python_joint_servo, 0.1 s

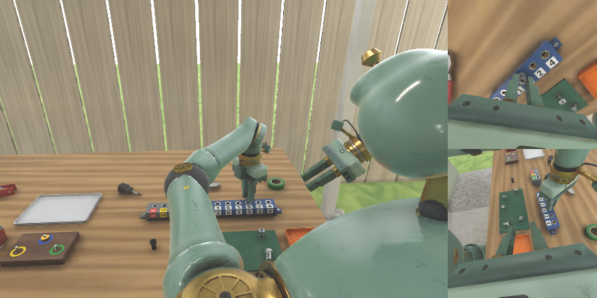R joints 97 52 -71 121 -95 62 -34, 487 -65 1000, 16 76 -63, 99 -15 7, 32. L joints 102 7 -82 57 -135 116 -58, 632 48 878, 0 -1 -100, -93 -37 1, 16. Torso joints 203. Camera -63 283 1370, 89 -20 -41, -22 -98 0
right.servo_j([1.700, 0.914, -1.241, 2.114, -1.654, 1.089, -0.589])
right.gripper.move(0.032)
left.servo_j([1.772, 0.116, -1.434, 0.990, -2.356, 2.023, -1.004])
left.gripper.move(0.016)
torso.move(0.203)

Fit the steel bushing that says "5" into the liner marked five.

right.servo_j([1.701, 0.913, -1.240, 2.111, -1.652, 1.090, -0.592])
left.servo_j([1.756, 0.117, -1.426, 0.995, -2.370, 2.017, -0.921])
left.gripper.move(0.007)
